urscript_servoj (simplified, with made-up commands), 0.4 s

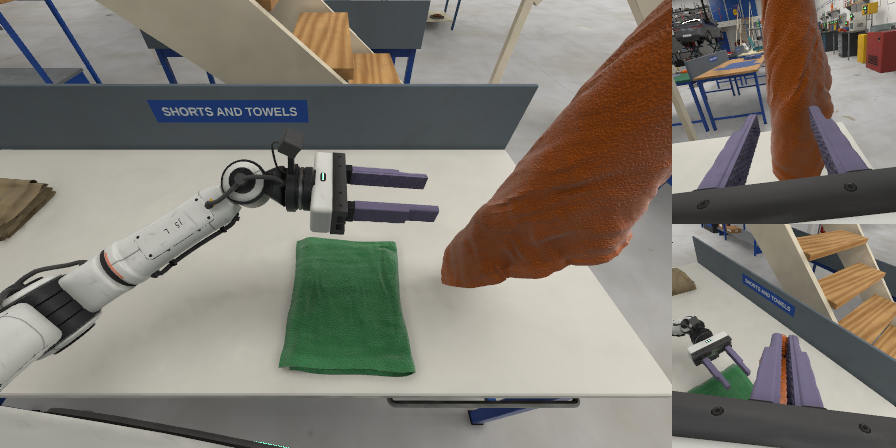R joints 135 75 -85 100 -52 71 -10, 451 -255 1397, 59 69 -42, 75 -66 -1, 7. L joints 40 33 -47 106 -73 38 -51, 466 -72 1079, 15 -98 -9, -99 -15 0, 60. Torso joints 394. Base. Head 9 49. Camera 147 12 1361, 65 10 -75, 15 -99 0
right: servoj([2.3516, 1.3170, -1.4765, 1.7377, -0.8999, 1.2349, -0.1772])
right: rq_move(241)
left: servoj([0.6963, 0.5746, -0.8188, 1.8547, -1.2716, 0.6562, -0.8900])
left: rq_move(136)
set_torso([0.394])
set_base([0.000, 0.000, 0.0000])
set_head([0.1516, 0.8506])

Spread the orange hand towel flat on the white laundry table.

right: servoj([2.3043, 1.2565, -1.5119, 1.5640, -0.6779, 1.3270, -0.4753])
left: servoj([0.6951, 0.5745, -0.8182, 1.8542, -1.2705, 0.6568, -0.8921])
set_base([0.000, 0.000, 0.0002])
